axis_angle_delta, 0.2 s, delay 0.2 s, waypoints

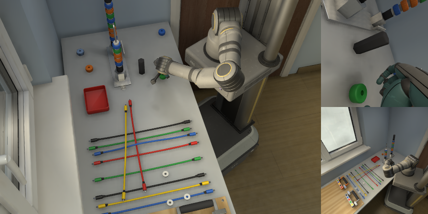R 232 -170 43, -34 6 -94, -17 -99 0, 30, tips 13 10 91, 13 69 92, 6 37 62. Base. Camera 915 683 1344, -35 -45 -82, -79 61 0

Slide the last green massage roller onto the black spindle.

position: -0.4 -0.4 -3.3; rotation: -0.07 -1.00 0.04 0.2; gripper: 2.2; thumb: 0.1 0.6 0.0; index: 0.1 -0.5 0.0; middle: 0.0 0.0 0.0
base: 0.0 -0.1 0.0
